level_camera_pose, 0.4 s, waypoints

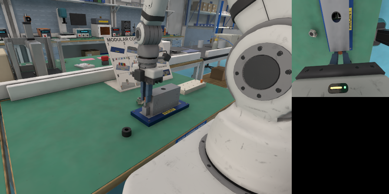R 10 258 545, 0 100 0, 67 0 -75, 13. Base. Camera 346, 2 42 91, 100 -4 0
R502565386500600500567500425013 B500500500

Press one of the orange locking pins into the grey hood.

R502566386500600500567500425000
